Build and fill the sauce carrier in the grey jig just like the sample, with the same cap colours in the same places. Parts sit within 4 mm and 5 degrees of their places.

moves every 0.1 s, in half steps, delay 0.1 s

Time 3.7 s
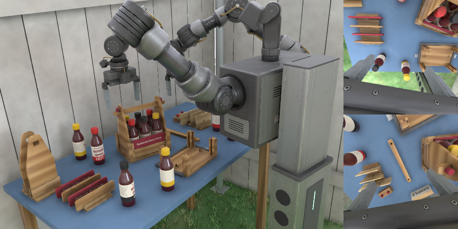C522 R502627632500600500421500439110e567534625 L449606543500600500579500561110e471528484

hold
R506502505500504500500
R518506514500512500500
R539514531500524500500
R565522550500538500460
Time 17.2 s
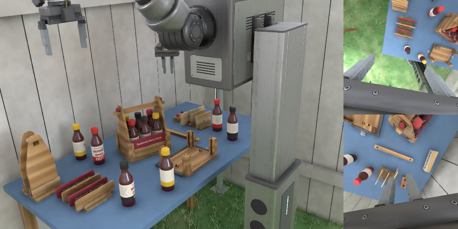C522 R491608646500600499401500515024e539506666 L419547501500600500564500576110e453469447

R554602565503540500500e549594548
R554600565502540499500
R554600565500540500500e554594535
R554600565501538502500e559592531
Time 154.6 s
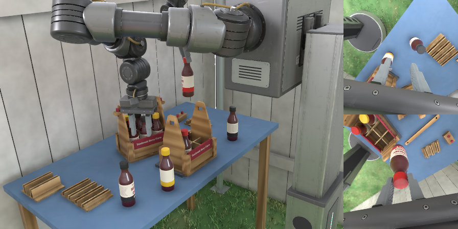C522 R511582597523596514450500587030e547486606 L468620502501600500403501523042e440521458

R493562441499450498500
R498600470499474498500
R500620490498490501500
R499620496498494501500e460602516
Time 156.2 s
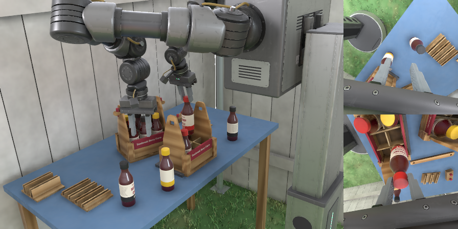C522 R510621588517596520424500565030e534516607 L468620502501600500403501523042e440521458

R518502519
R513508511
R504514502
R500518497
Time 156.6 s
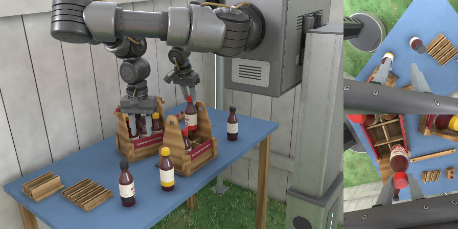C522 R513623590517597520424500565030e535517609 L468620502500600500403501523042e440521458

R500522497
R502530499
R500538500
R500548500
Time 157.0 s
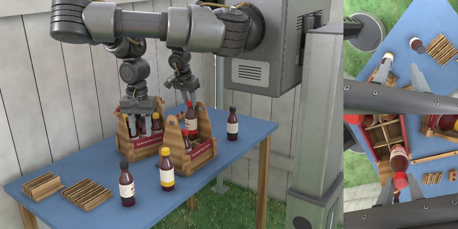C522 R513630590517597520424500565030e534523609 L468620502501600500403501523042e440521458

R502556499e496562501
R502562499e498568504
R502560499
R500544500
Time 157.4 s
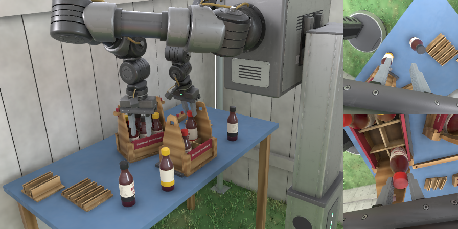C522 R513642590517596520424500565030e533535609 L468620502501600500403501523042e440521458

R502528499
hold
hold
hold
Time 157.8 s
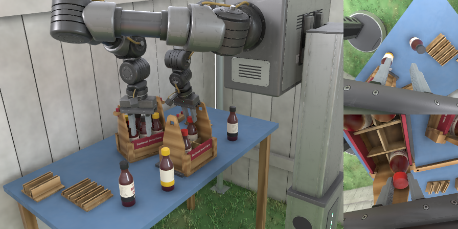C522 R513646590517596520424500565030e533538608 L468620502501600500403501523042e440521458

R500498500
hold
R500500500501500502512
hold
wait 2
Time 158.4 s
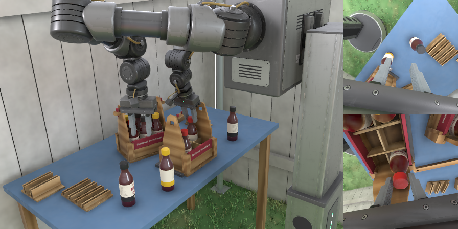C522 R513646590517597520424500565042e533538608 L468620502500600500403501523042e440521458

hold
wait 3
R503500500
hold
hold
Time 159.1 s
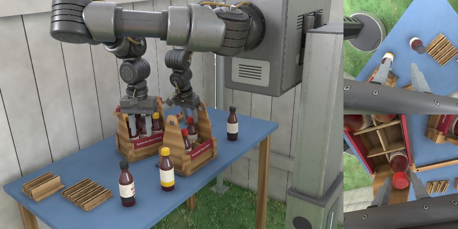C522 R513646590517597520424499565042e533538608 L468620502501600500403501523042e440521458

hold
R500484500 L507506510498490501500
R500462500 L517514520494476502500
R500428500 L531528537487454502500
R502402503 L544538552481436501510
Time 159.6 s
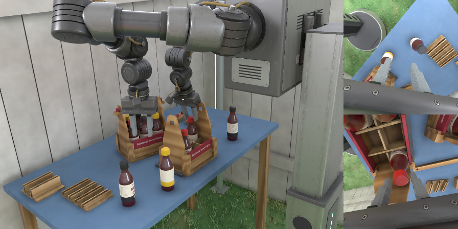C522 R513641590517596520424499565042e533532609 L470622505500600497401500512042e439522469

R513388511497502500500 L554546562479424498500
R528394519496504501500 L557546563477422495500e521540620
R559432539495510503500 L555546557480428492500e519544589
R589472557492516506500 L546542548485440493500e514542561
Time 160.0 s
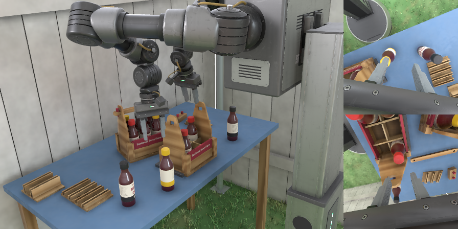C522 R517620593516597518425500566042e541517618 L481631517508598483408500461052e442530493

R606496569490520510500 L532536534491460494500
R607504571490520510500e613492611 L518530519495478496500
R607504571490520510500 L507516507
R605502568490520510500 L503506500500498500500
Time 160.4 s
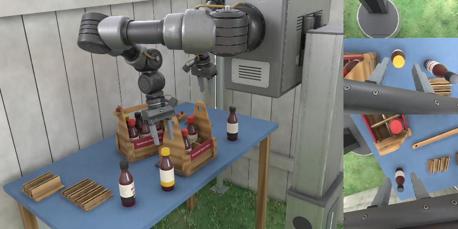C522 R535619605512599511433499575042e557515636 L486638523516597479420500440052e444536498

R606502567491520511500
R605502568493520510500
R592502560493518510500e658524557
R576502552494514509500e644528540
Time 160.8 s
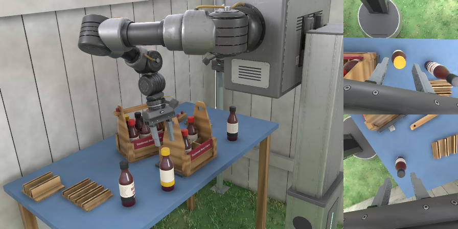C522 R558619620504600503446500584042e595518656 L486639523516597480421500439052e444536498

R553502536496510505500
R534500520498506501500
R513500508500504500500
hold
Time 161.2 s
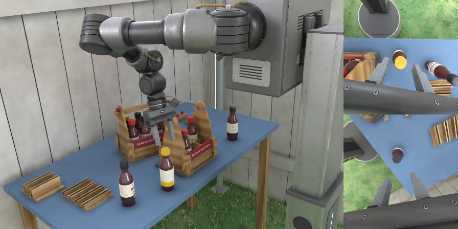C522 R568620627500600500451500587042e610521659 L487639523516597480421500439052e444536498

hold
hold
L501498502
hold
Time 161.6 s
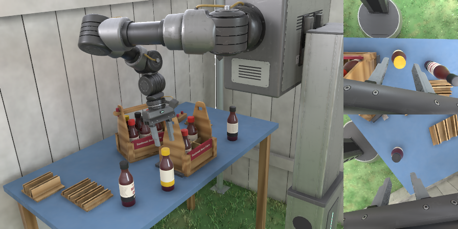C522 R568620627500600500452500588042e610521659 L486639523516597480421500439052e444536498

L500502500
L499512498500498500500
L499524498
L500536500
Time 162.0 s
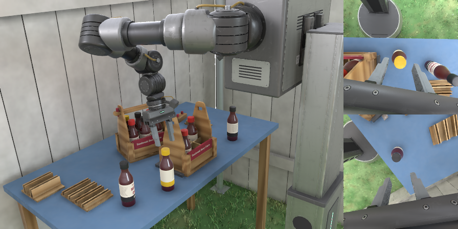C522 R568620627500600500452500588042e610521659 L486640523516597480421500439052e444538499

L501542502
L500538500
L499528498
L500514500
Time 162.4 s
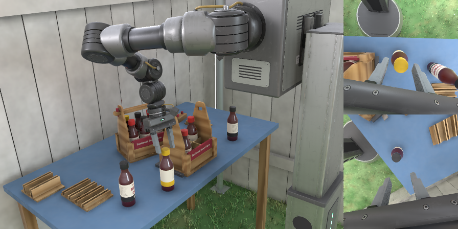C522 R568620627500600500452500588042e610521659 L486648523516597479421500439052e445544499

hold
hold
L502500499500500500460
L500500500500500500460
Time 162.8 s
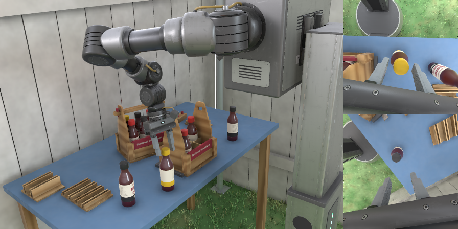C522 R568620627500600500452500588042e610521659 L486649523516597480421500439052e445545500

L500500500500500500460
L500500500500500500460
L500498500500500500469
hold
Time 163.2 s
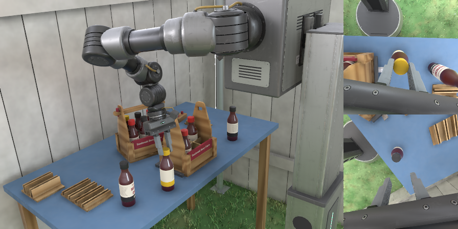C522 R568620627500600500452500588042e610521659 L486649523516597480421500439030e445545500

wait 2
L502482499
L509464499500496500500
R502498499 L538448502500482500500
L574440504500464500500
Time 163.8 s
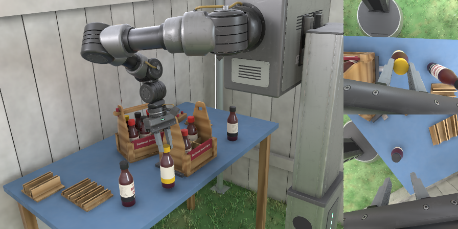C522 R568620627500600500452500588042e610521659 L489643523517597480424500435030e444541499

L603440513500448500500e510482527
L617446520500436500500e519490543
L615450534499428498500e525490556
L606448545500422497500e530488560
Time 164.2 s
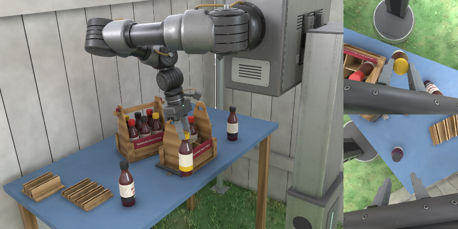C522 R568619627500600500452500588042e610521659 L511632527522597489457500410030e448539507

L588446562500418497500e534476564
L569442576500418497500
L548446588499418498500
L531444603500418500500
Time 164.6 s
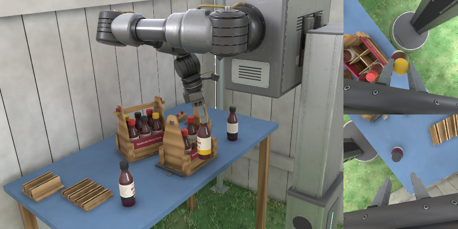C522 R568620627500600500452500588042e610521659 L526622542526597503513500401030e454532519

L508448612500422500500
L491450619502424499500
L474456622502428499500
L465470613500438500500e525474524
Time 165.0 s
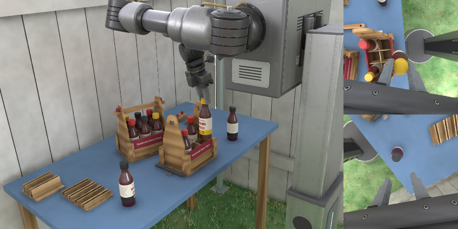C522 R568620627500600500452500588042e610521659 L525612565521597516562499421030e460524526

L471512577501460502500e518508522
L483550539503480500500e512538516
L494556509500492500500
L497538500500498500500
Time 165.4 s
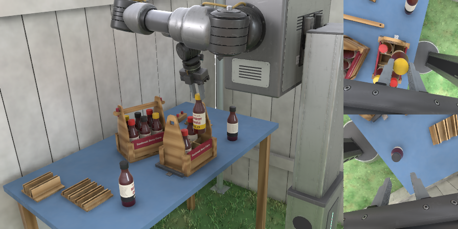C522 R568620627500600500452500588042e610521659 L521618577517597520576500435030e463529530

L499518496
hold
hold
hold
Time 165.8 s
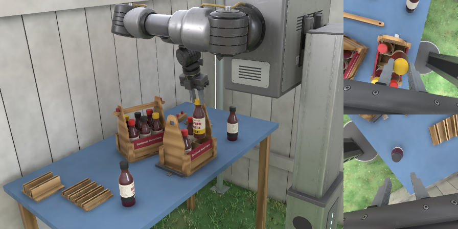C522 R568620627500600500452500588042e610521659 L521621576517597520576500435030e463531530

hold
L507498507
L516498516
L519500520
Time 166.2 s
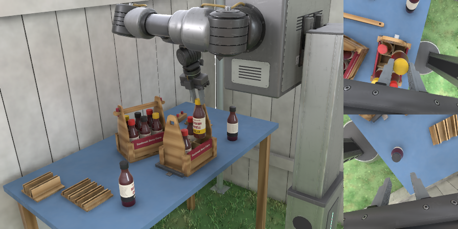C522 R568620627500600500452500588042e610521659 L522621578517597520576500435030e464531532

L517500517
L510506510
L504512502
L500518497
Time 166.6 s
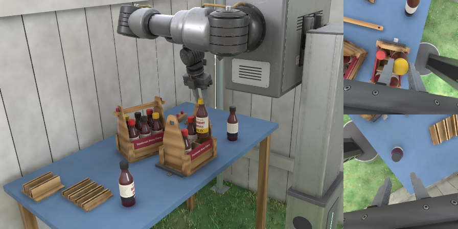C522 R568620627500600500452500588042e610521659 L525623580517597520576500435030e466533534

L499518498
L499518498
L502520499
L502532499
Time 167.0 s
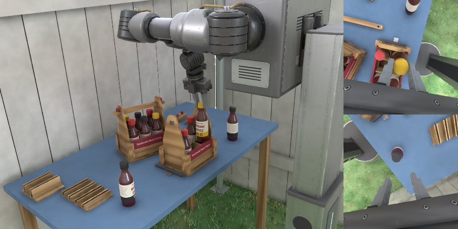C522 R568620627500600500452500588042e610521659 L524627580517597520576500435030e467536534

L502544499
L499552498
L499554496e504540499
L499552498e504534499
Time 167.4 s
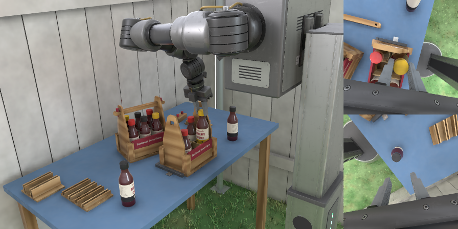C522 R568620627500600500452500588042e610521659 L524638580517597520576500435030e467545534

L500548500
L502534499
L502518499
L502506499
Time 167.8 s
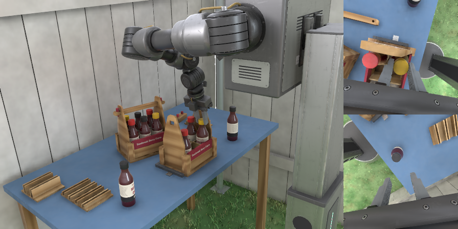C522 R568620627500600500452500588042e610521659 L524646580517597520576500435030e468551534

hold
hold
L500502500500500500512
hold
hold
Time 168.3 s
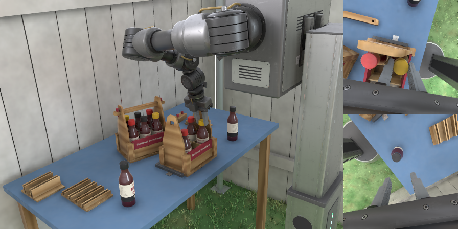C522 R568620627500600500452500588042e610521659 L524646580517597520576500435036e469551534

hold
R500500500
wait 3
L499482498
L500460500
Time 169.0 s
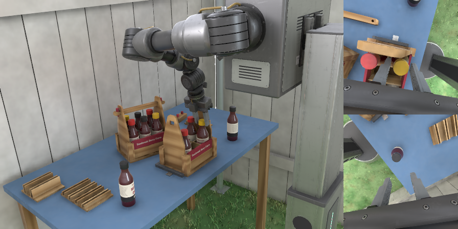C522 R568620627500600500452500588042e610521659 L525646580517597520576500435042e468551534

L500426500
L498400497500500500510e486420498
L489386488500498500500e481406491
L476394473498494501500e475408476
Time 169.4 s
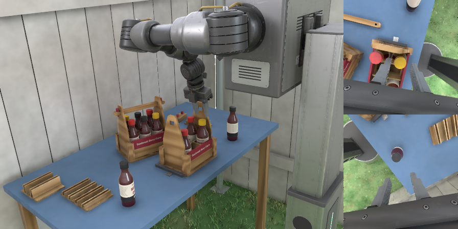C522 R568620627500600500452500588042e610521659 L524630580517596520576500435042e466536533

L448434444494486502500
L420476419491480504500
L406500405491476504500
L402506400492476506500
